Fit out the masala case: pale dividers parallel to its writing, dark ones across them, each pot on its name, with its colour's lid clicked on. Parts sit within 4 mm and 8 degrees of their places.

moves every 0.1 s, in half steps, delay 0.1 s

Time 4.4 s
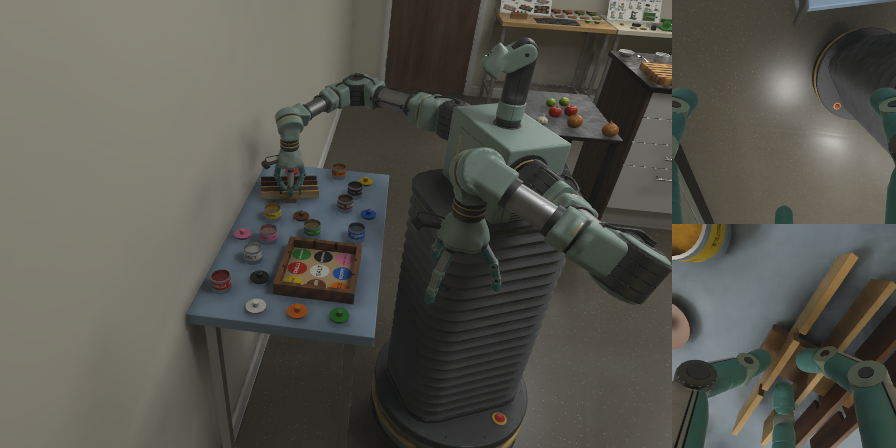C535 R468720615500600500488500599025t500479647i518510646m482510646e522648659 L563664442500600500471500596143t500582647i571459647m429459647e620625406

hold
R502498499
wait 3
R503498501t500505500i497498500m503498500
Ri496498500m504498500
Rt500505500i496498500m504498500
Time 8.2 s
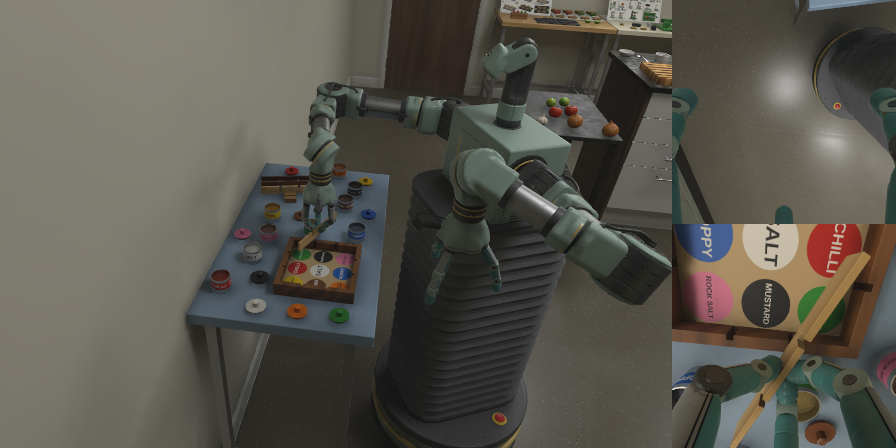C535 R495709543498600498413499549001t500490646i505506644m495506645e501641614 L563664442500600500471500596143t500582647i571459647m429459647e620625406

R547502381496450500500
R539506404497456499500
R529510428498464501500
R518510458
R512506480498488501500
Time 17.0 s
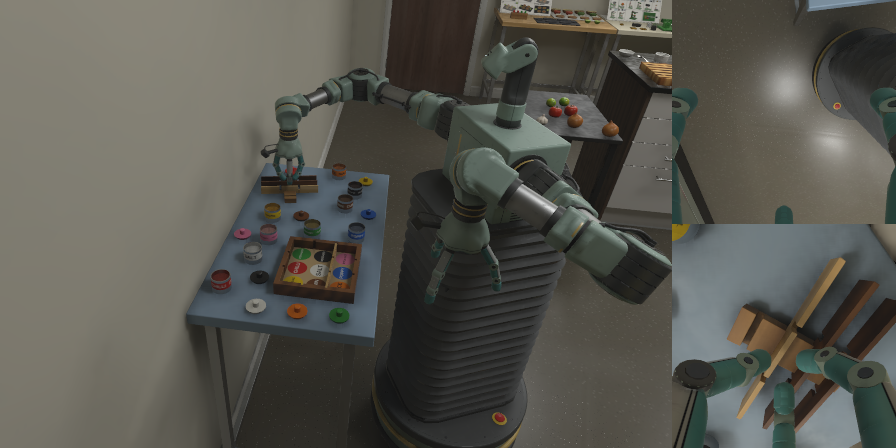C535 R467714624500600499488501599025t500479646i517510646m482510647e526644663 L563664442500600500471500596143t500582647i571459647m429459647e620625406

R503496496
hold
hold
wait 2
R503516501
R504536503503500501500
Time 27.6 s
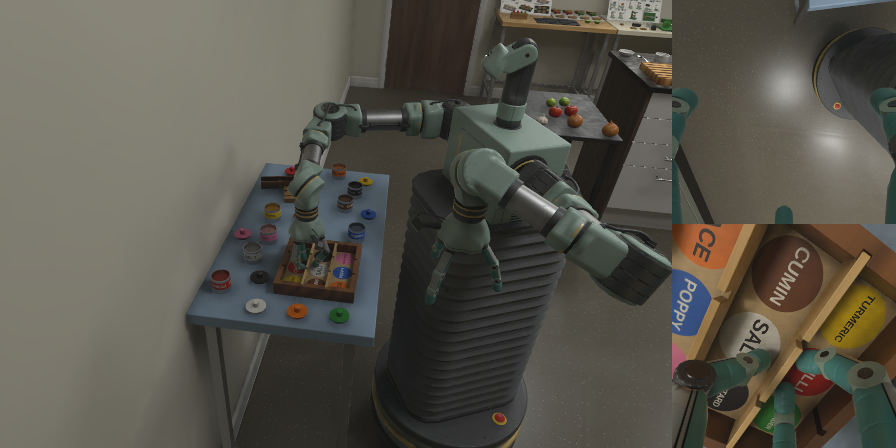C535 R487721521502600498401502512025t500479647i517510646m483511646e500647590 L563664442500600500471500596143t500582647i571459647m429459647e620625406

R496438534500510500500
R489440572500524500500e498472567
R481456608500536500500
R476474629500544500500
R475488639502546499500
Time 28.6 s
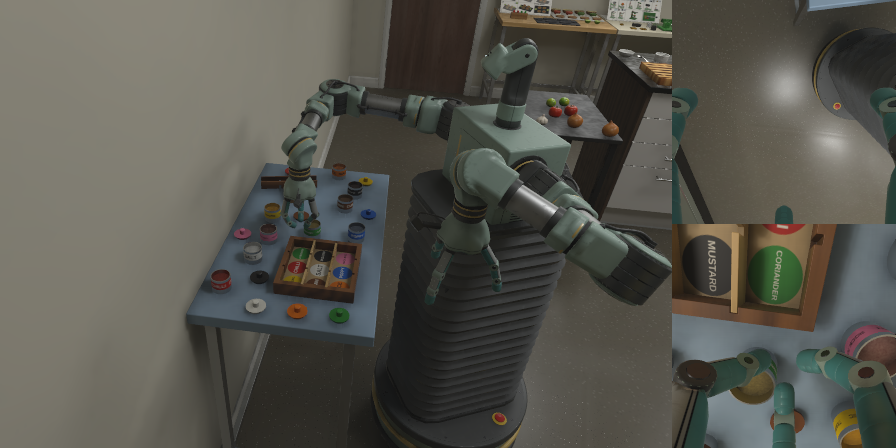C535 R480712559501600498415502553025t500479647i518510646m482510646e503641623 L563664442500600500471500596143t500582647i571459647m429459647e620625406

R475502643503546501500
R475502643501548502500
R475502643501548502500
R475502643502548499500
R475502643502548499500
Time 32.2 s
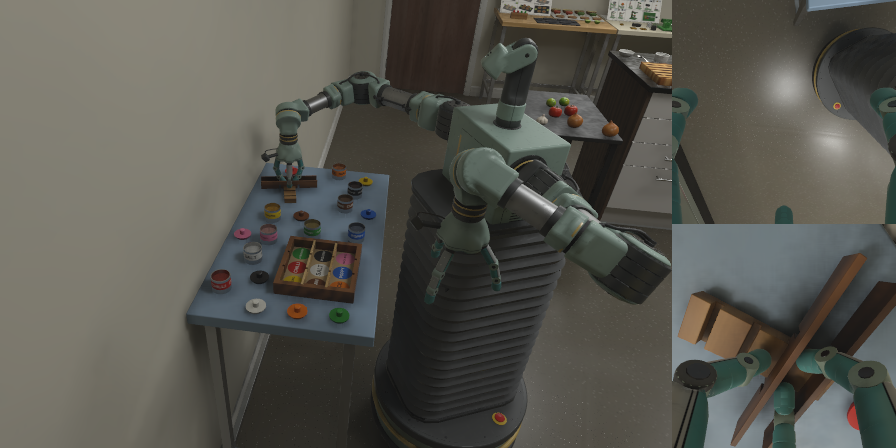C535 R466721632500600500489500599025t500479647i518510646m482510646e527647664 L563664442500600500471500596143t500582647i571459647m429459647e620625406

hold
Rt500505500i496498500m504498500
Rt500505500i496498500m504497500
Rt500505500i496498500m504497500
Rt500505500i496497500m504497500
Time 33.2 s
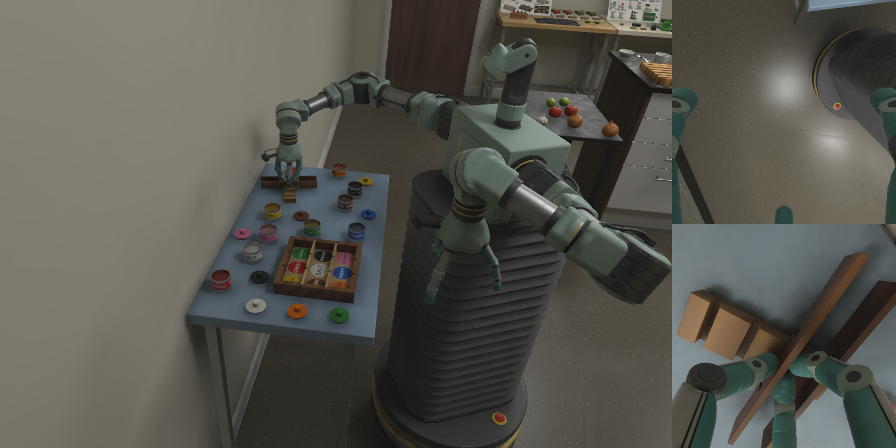C535 R466721632500600500489500599008t500486647i511507647m492505647e527647664 L563664442500600500471500596143t500582647i571459647m429459647e620625406

Rt500528483i469482474m528482474
Rt500529480i471481473m529481472
Rt500528481i471481472m529481471
hold
R502482499
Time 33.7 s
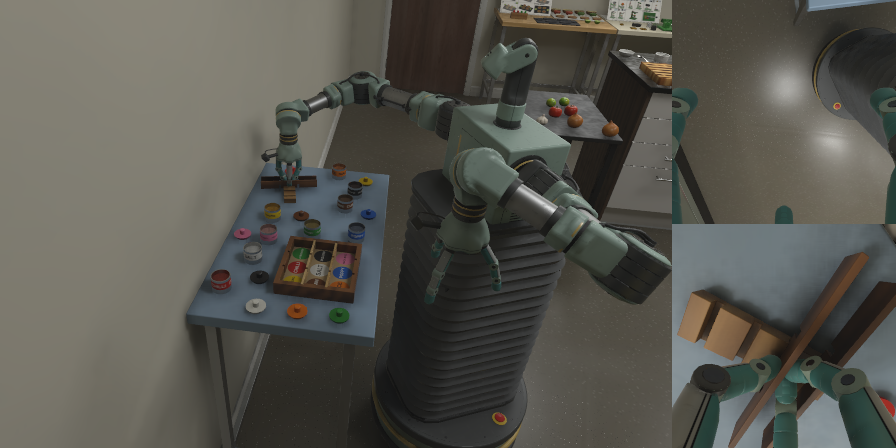C535 R466721632500600500489500599001t500489646i505505645m495505645e527647664 L563664442500600500471500596143t500582647i571459647m429459647e620625406

R502456499
R506434478
R516428441500504500500
R526440400500506500500
R533460368500508500500
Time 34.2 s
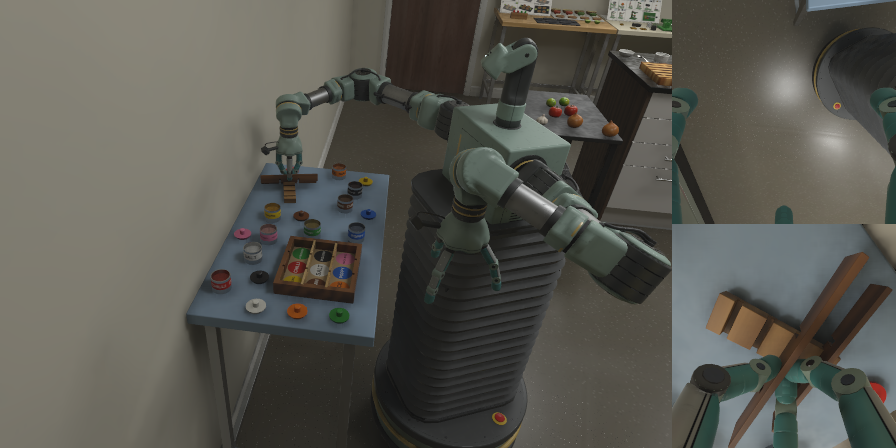C535 R467713628500600500490500599001t500489646i505505645m495505645e528645664 L563664442500600500471500596143t500582647i571459647m429459647e620625406

R537478353500508500500
R538488348501508502500
R540494347501508502500
R541496348499510503500
R541496348498510501500
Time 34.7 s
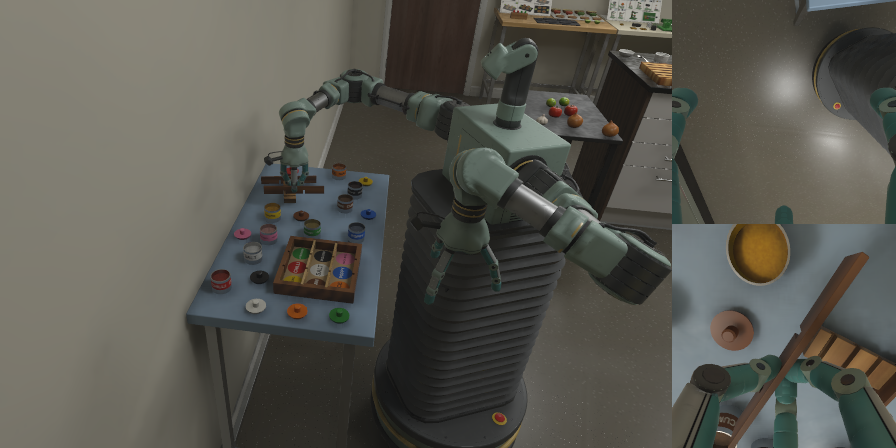C535 R474709599499600501495499600001t500489646i505505645m495505645e519643655 L563664442500600500471500596143t500582647i571459647m429459647e620625406

R540496347498510501500
R540496347498508501500
R540496347498508501500
R540496347498508501500
R540494347499510503500
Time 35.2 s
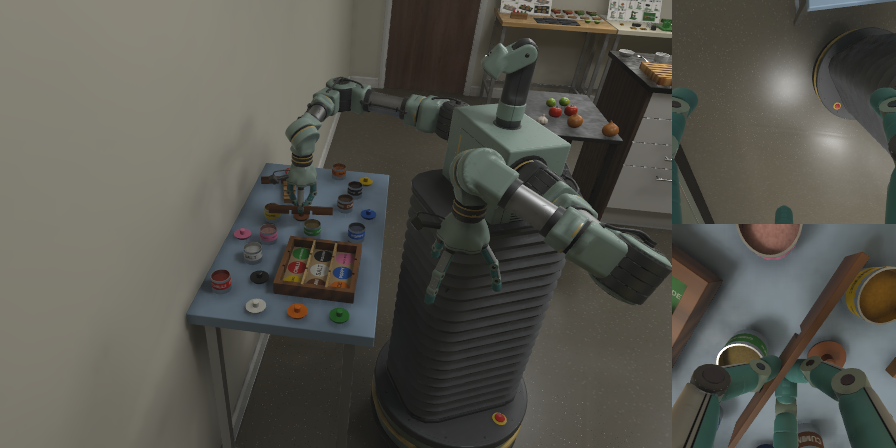C535 R481709569498600500501500600001t500489646i505505645m495505645e508644637 L563664442500600500471500596143t500582647i571459647m429459647e620625406

R539494349499510503500
R539496349499510503500
R539496349498508501500m529481472
R539496349500508500500
R538496352500508500500
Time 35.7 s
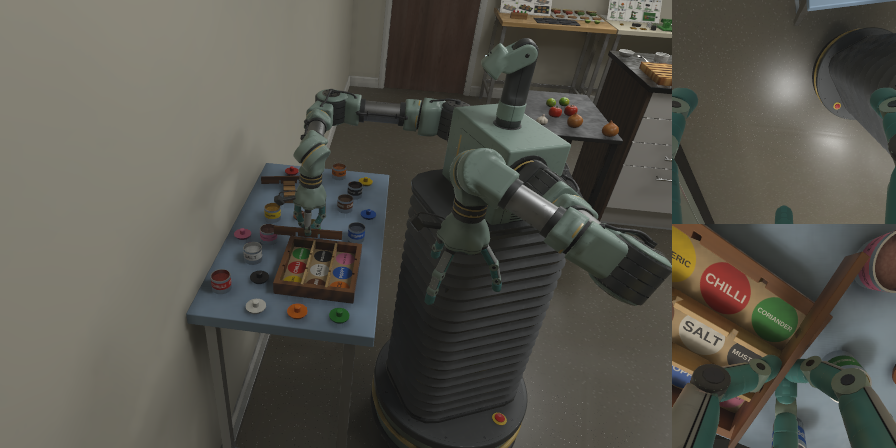C535 R488709540497600500507500600001t500489646i505505645m495505645e501645612 L563664442500600500471500596143t500582647i571459647m429459647e620625406

R538498359499508503500
R534502377499508503500
R527508403499508503500
R518510436
R510508467
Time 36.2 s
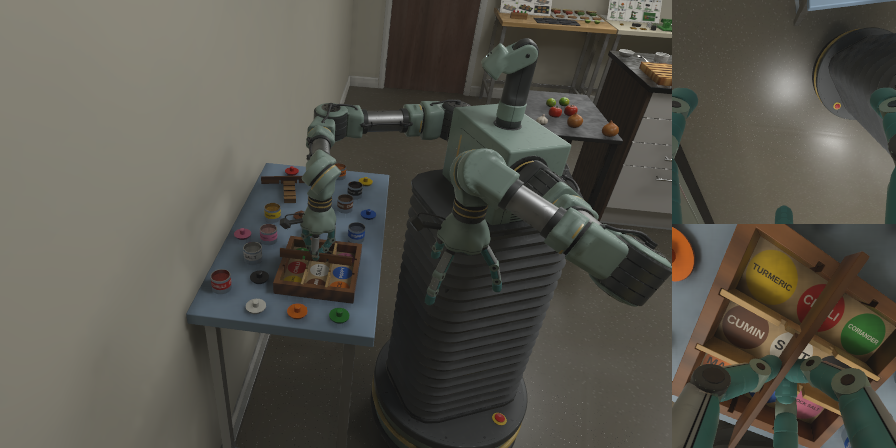C535 R494709514497600501513499599001t500489646i505505645m495505645e501645586 L563664441500600500471500596143t500582647i571459647m429459647e620625406

hold
hold
R503498501
hold
hold
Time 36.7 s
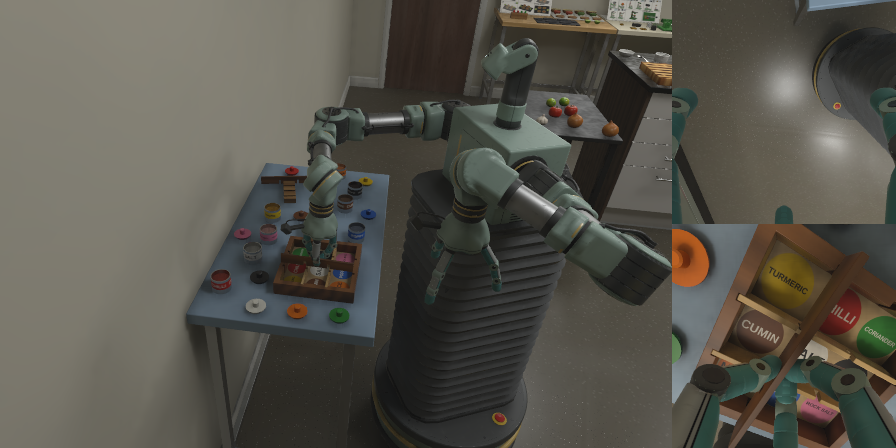C535 R495710512496600501514500599001t500489646i505505645m495505645e501646582 L563664442500600500471500596143t500582647i571459647m429459647e620625406

R502500504499500503500
R504504507498498505500
R507508508498496508500
R507510508
R506512506
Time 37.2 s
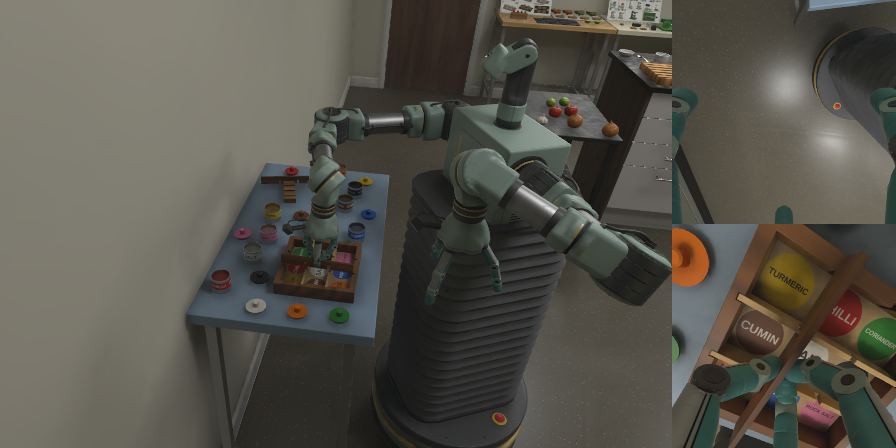C535 R495711512494600500513501599001t500489646i505505645m495505645e501647582 L563664442500600500471500596143t500582647i571459647m429459647e620625406

R503510505
R501506506
R502500508
R502498508
R504500507
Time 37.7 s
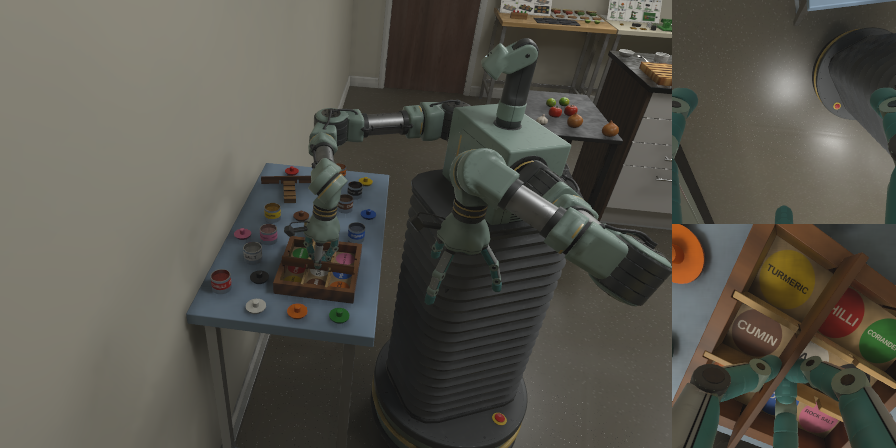C535 R495713513493600500512501599001t500489646i505505645m495505645e501648583 L563664442500600500471500596143t500582647i571459647m429459647e620625406

R506502503500502500500
R508504502499502498500
R507504501500502496500
R504502500
R504502500500498496500
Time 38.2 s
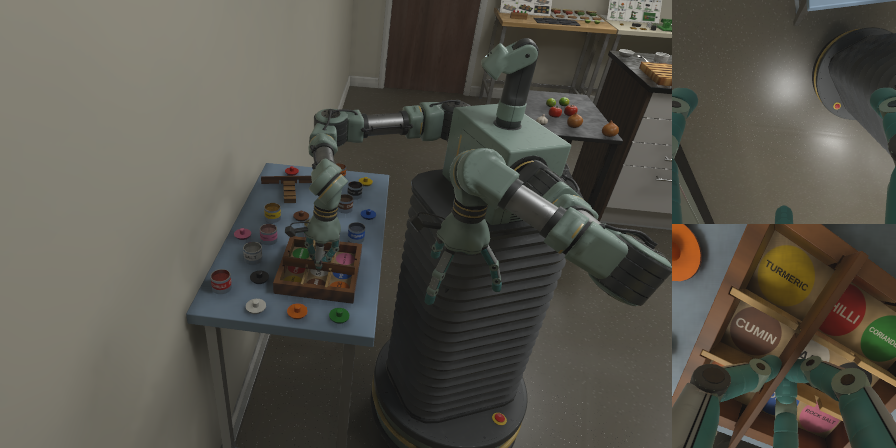C535 R496714513494600500513501599001t500489646i505505645m495505645e501649584 L563664442500600500471500596143t500582647i571459647m429459647e620625406

R504500498
R504500498499494498500
R504500498499496498500
R503504501498500496500
R504506503
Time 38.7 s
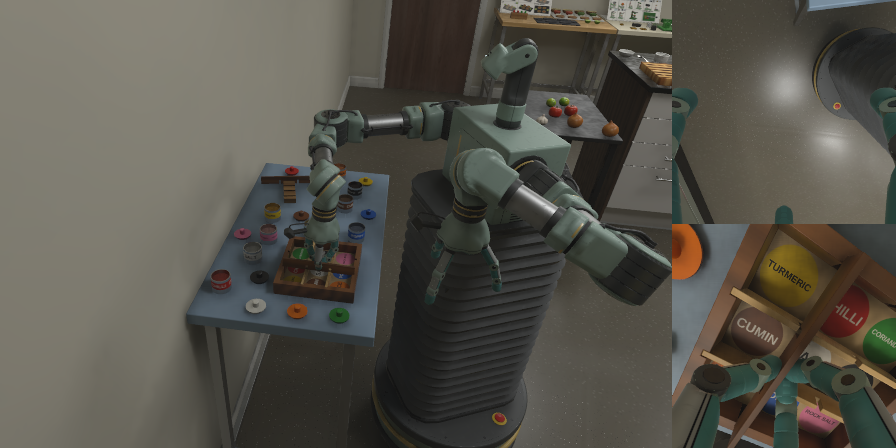C535 R496714513495600499511501599001t500490646i505506645m495505645e501649583 L563664442500600500471500596143t500582647i571459647m429459647e620625406

R504510503
R501510502
R497508499
R494508501
R495504503
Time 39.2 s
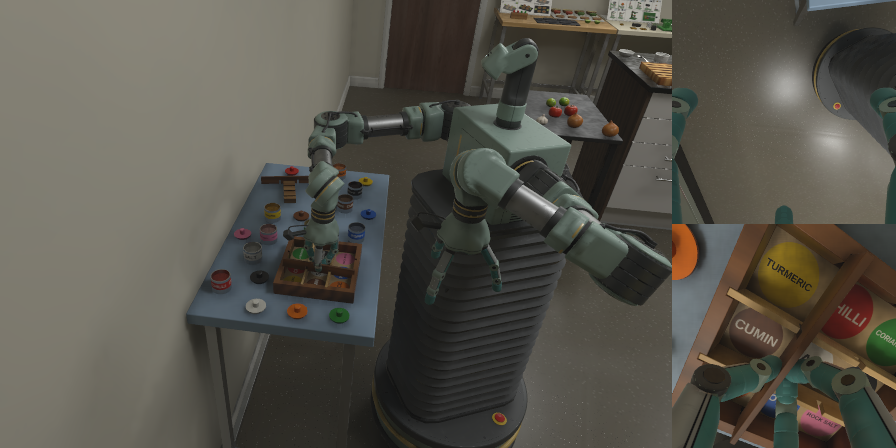C535 R496716513497600499512501599001t500490646i505506645m495505645e501651584 L563664442500600500471500596143t500582647i571459647m429459647e620625406

R497502506500500500500
R501502506
R506502503
R507500501
R508500498
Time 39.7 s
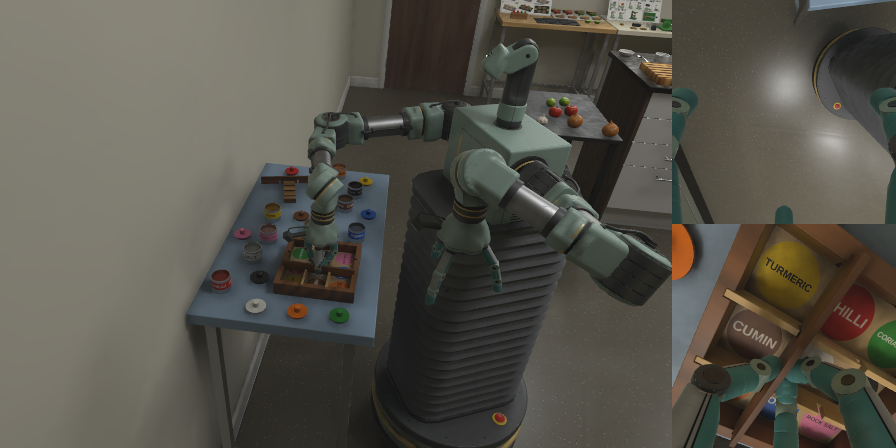C535 R496717513497600499512501599001t500490646i505505645m495505645e501651584 L563664441500600500471500596143t500582647i571459647m429459647e620625406

R503498496
R496498497
R494500501
R495500503
R498500505
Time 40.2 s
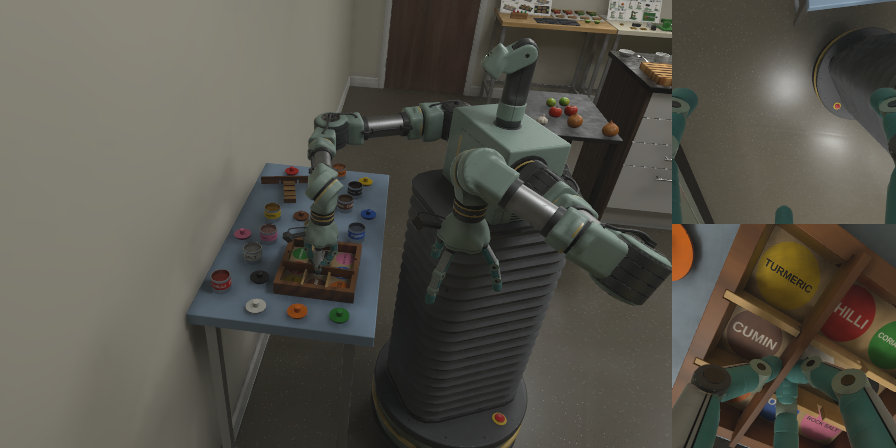C535 R495717513497600499512501599001t500490646i505506645m495506645e501651583 L563664442500600500471500596143t500582647i571459647m429459647e620625406

R502500504
R505502502
hold
R503502501
hold
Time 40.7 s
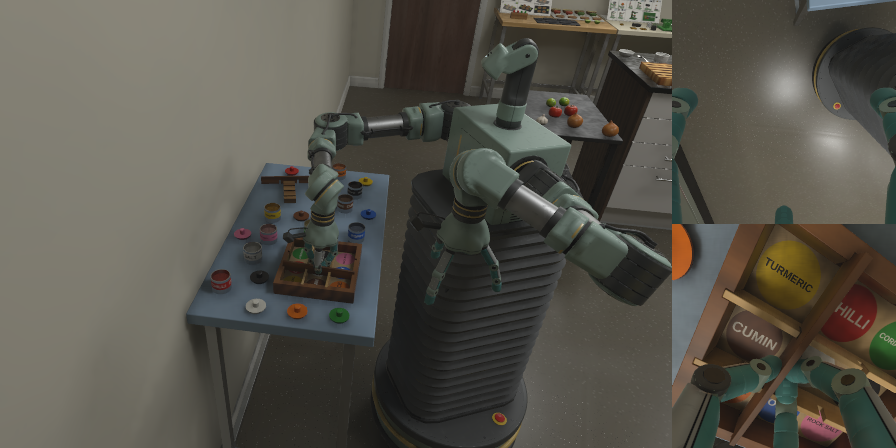C535 R496718513497600499512501599001t500490646i505506645m495505645e501652583 L563664442500600500471500596143t500582647i571459647m429459647e620625406

hold
hold
Rt500519488i478485482m522485482
Rt500506497i493495496m507495496
Rt500499500i501500500m499500500
Rt500498500i502501500m498501500
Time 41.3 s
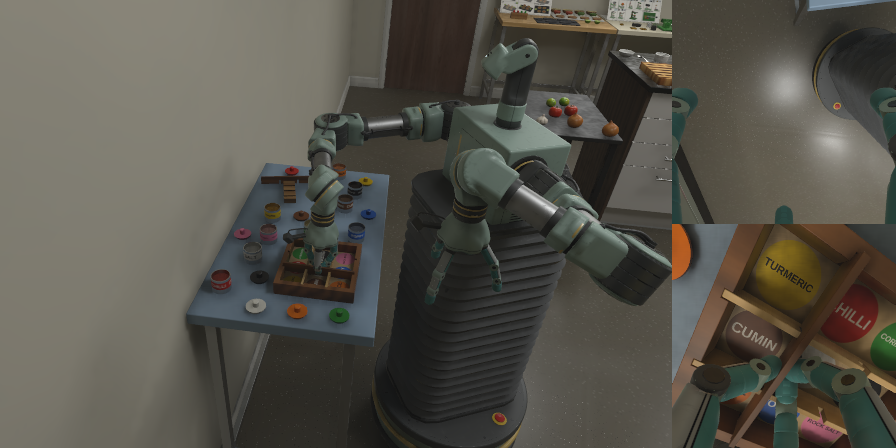C535 R496718513497600499512501599002t500489646i505506645m495506645e501652583 L563664442500600500471500596143t500582647i571459647m429459647e620625406

Rt500497499i502501499m498501499
Rt500496499i504502499m496502499
Rt500493500i510503500m490504500
Ri512503501m488503501
Rt500497501i508502502m492502502
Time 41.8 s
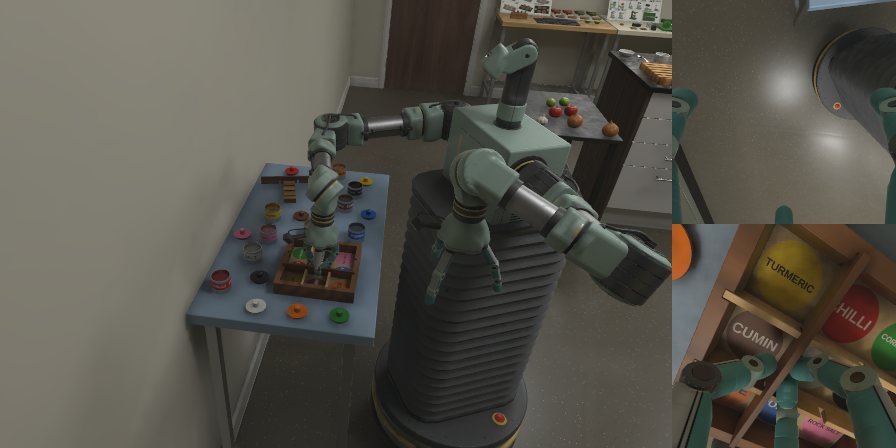C535 R496718513497600499512501599014t500483645i511509645m489509645e501652583 L563664442500600500471500596143t500582647i571459647m429459647e620625406

Rt500499501i503501502m497500501
R502494504i500500501
R502482504m499500501
R502468504
R501452502
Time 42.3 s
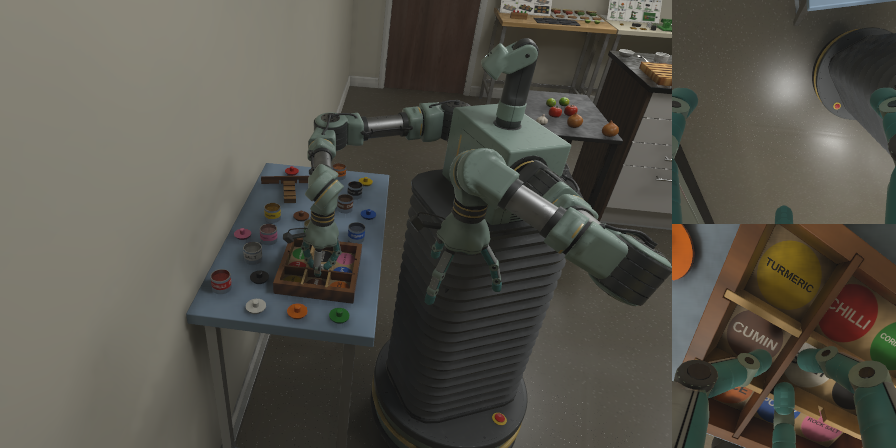C535 R496717513497600499512501599025t500480647i518511647m482510647e501652583 L563664442500600500471500596143t500582647i571459647m429459647e620625406

R501446502
R502458504
R502474504
hold
hold
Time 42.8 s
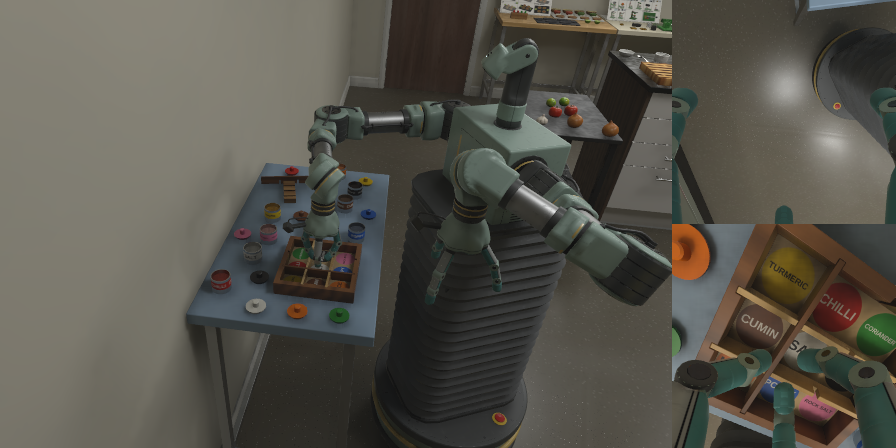C535 R496710513497600499512501599025t500480647i518511647m482511647e501646584 L563664442500600500471500596143t500582647i571459647m429459647e620625406

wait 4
R500498504
hold
hold
hold
R499498507
R496498530500498500500
R487500559500496500500e492506552
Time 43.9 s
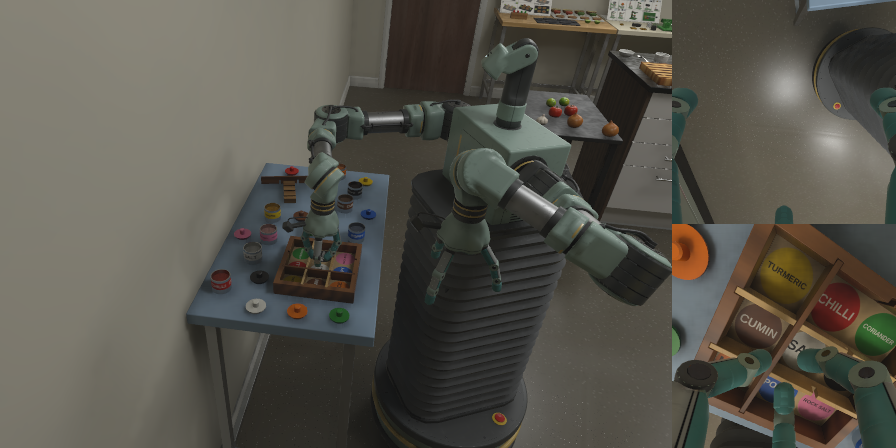C535 R495710513497600499512501599025t500480647i518511647m482511647e501646584 L563664442500600500471500596143t500582647i571459647m429459647e620625406

R479500596500494500500e493508588
R473502623499492498500
R470502641499492498500
R467502650499492498500
R466502652502492499500
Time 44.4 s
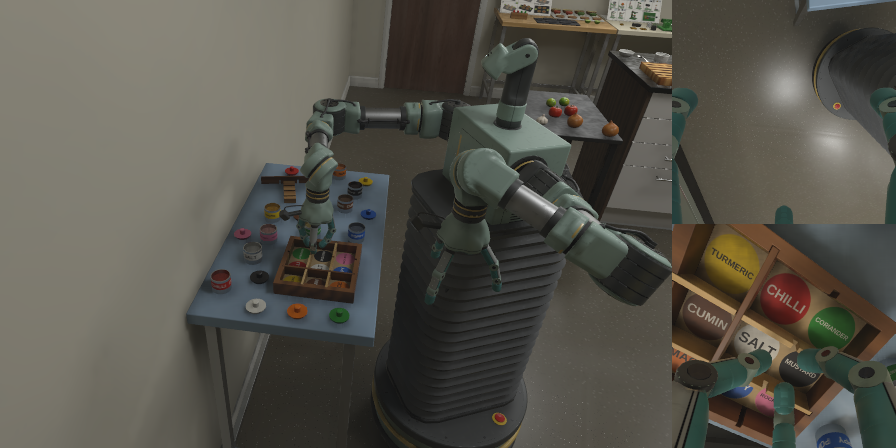C535 R491710530497600499508501600025t500480647i518511647m482511647e500647601 L563664442500600500471500596143t500582647i571459647m429459647e620625406

R464502653502492499500
R465502655502492499500
R465502655502492499500
R465502655500492500500
R465502655500492500500
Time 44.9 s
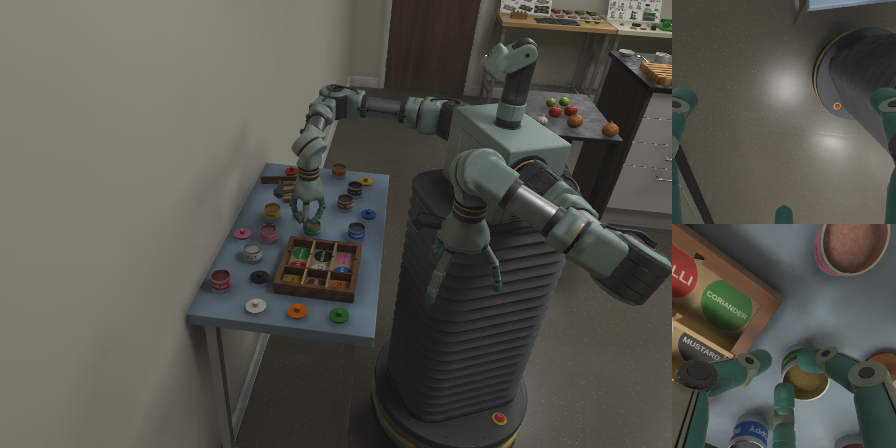C535 R484711559498600499503501600025t500480647i518511647m482511647e504645627 L563664442500600500471500596143t500582647i571459647m429459647e620625406

R465502655499494498500
R467502654501494497500
R464502653502494499500
R466502652502492499500
R464502653502492499500
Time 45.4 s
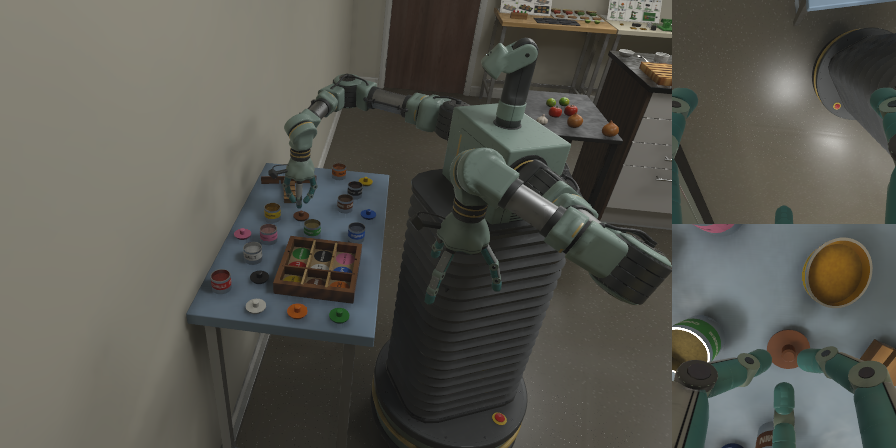C535 R477712589499600499498501600025t500480647i518511647m482511647e515644649 L563664442500600500471500596143t500582647i571459647m429459647e620625406

R466502652502492499500
R464502653500492500500
R466502652500492500500
R468502647500492500500
R469502637502492499500
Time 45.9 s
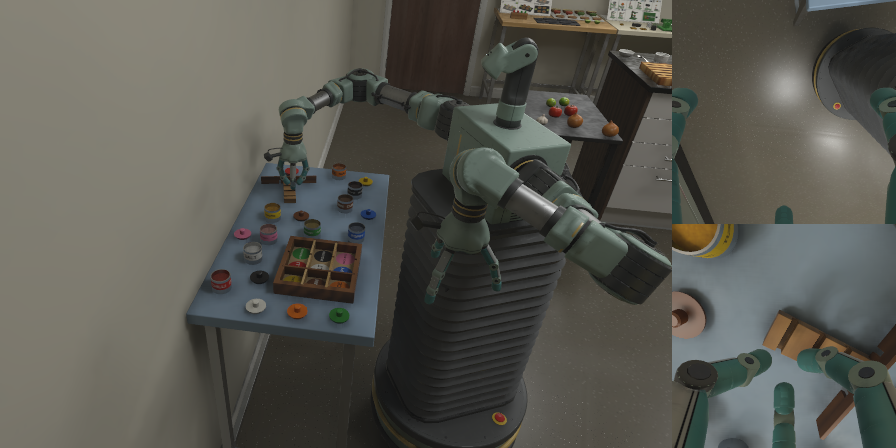C535 R470713618500600499493501600025t500480647i518511647m482511647e526644662 L563664442500600500471500596143t500582647i571459647m429459647e620625406

R475502614
R481500587502494499500
R490498553
R496496527501496502500
hold
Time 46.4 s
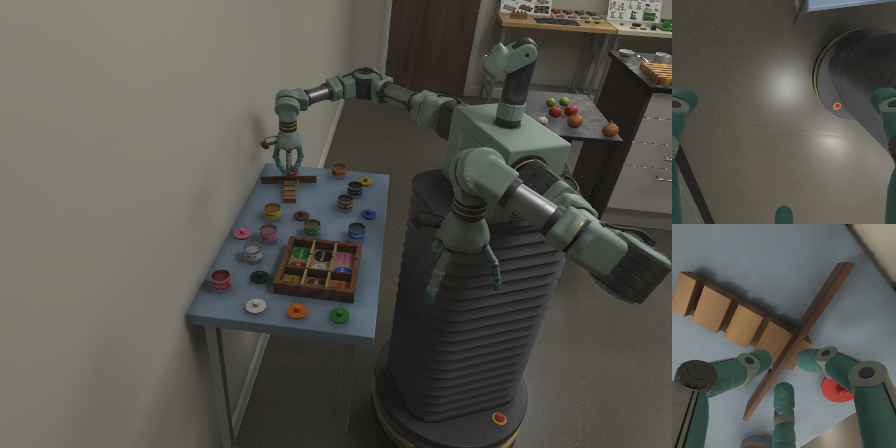C535 R465714640500600499489501599025t500480647i518511647m482511647e530645667 L563664442500600500471500596143t500582647i571459647m429459647e620625406

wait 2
R502498499
hold
R503498496
R503498496
hold
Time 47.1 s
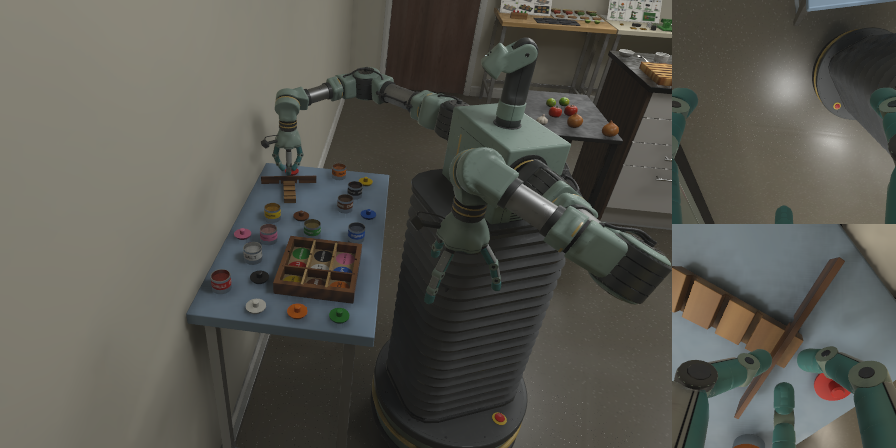C535 R465714641500600500488500599025t500480647i518511647m482511647e530645667 L563664442500600500471500596143t500582647i571459647m429459647e620625406

hold
hold
R502516499500502500500
R504534498
R503544496
R503540496
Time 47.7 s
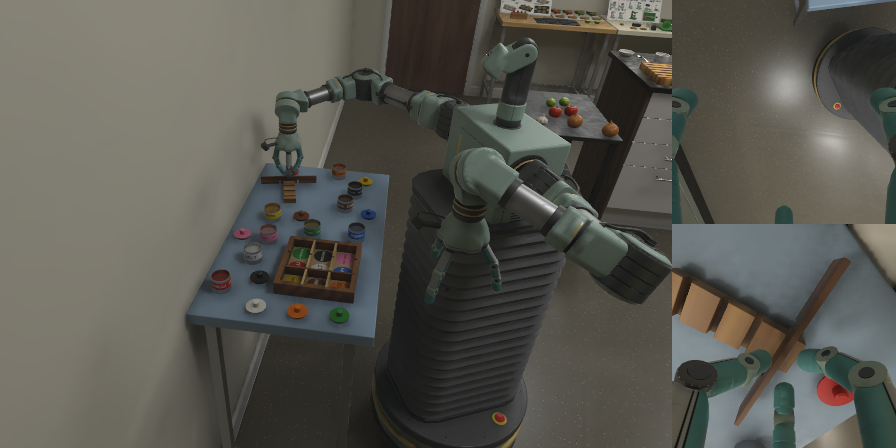C535 R465717640500600500488500599025t500480647i518511647m482511647e530645667 L563664442500600500471500596143t500582647i571459647m429459647e620625406

R503526496
R504512498
hold
hold
hold
hold
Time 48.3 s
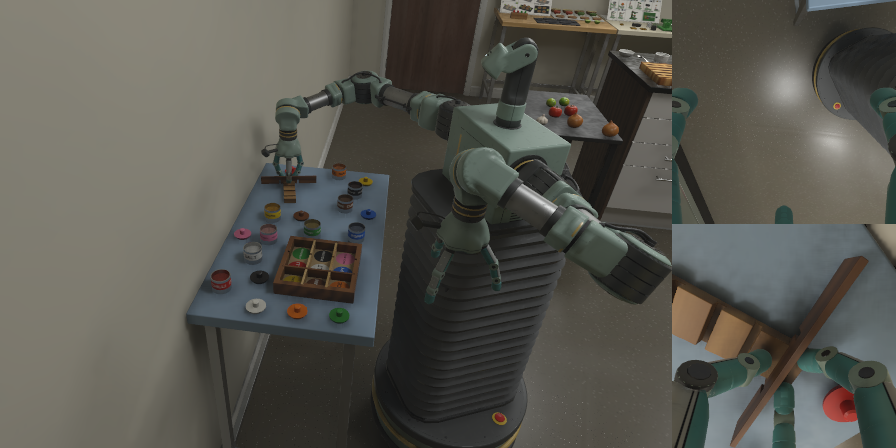C535 R465721640500600500489500599025t500480647i518511647m482511647e529648666 L563664442500600500471500596143t500582647i571459647m429459647e620625406

hold
R503496501
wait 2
Rt500505500i496497500m505497500
hold
Rt500505500i496497500m505497500
Rt500505500i495497500m505497500
Rt500505500i495498500m505497500
Rt500505500i495497500m505497500
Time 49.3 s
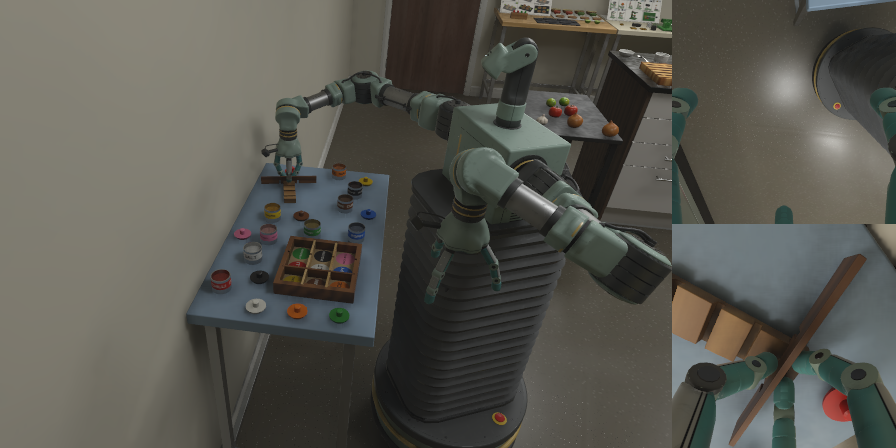C535 R465721640500600500489500599013t500486647i513507647m488507647e530648666 L563664442500600500471500596143t500582647i571459647m429459647e620625406

Rt500500499i495497499m501499499
Ri494496499
Rt500500499i494496499
Ri497497500
Rt500512494i488492491m514492492
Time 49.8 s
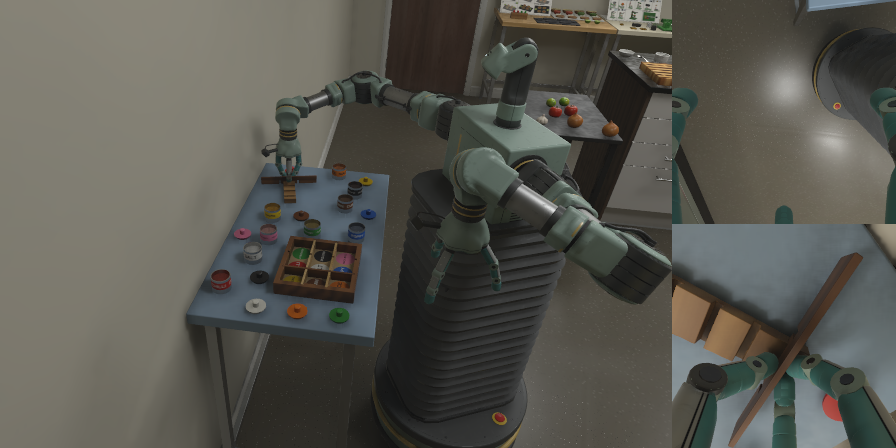C535 R465721640500600500489500599007t500486647i507505647m490506647e530648666 L563664442500600500471500596143t500582647i571459647m429459647e620625406

Rt500523487i476485479m526485481
Rt500529480i469480468m531481471
Rt500528481i470481469m530482472
hold
R502482499i470481470
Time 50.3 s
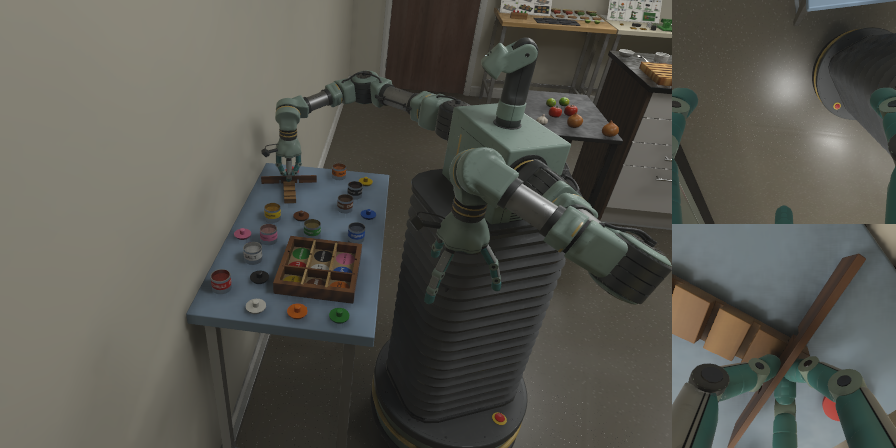C535 R465721640500600500489500599000t500489646i504504645m494505644e530648666 L563664442500600500471500596143t500582647i571459647m429459647e620625406

R502456499
R507436480500502500500
R516428446500504500500
R529440410500506500500
R537460380500508500500
